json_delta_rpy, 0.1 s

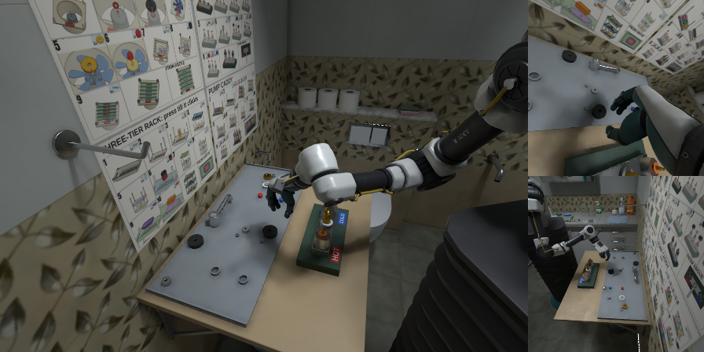R 341 -432 139, -1 0 -100, 49 -87 0, 31, tips 15 25 124, 24 71 125, 6 70 125, -10 40 66, -22 39 59. Base. Camera 474 134 638, -13 -83 -55, -98 17 -3

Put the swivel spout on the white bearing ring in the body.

{"arm": {"position": {"x": 19.0, "y": -16.2, "z": -3.7}, "rotation": {"roll": -0.2, "pitch": 0.0, "yaw": 3.3}, "grip": 0.31, "thumb": {"thumb_x": -0.4, "thumb_y": -5.0, "thumb_z": 0.6}, "index": {"index_x": 0.5, "index_y": 1.3, "index_z": 0.5}, "middle": {"middle_x": 0.0, "middle_y": 1.5, "middle_z": 1.3}, "ring": {"ring_x": 0.0, "ring_y": 0.0, "ring_z": 1.8}, "little": {"little_x": 0.4, "little_y": 0.0, "little_z": 1.0}}}
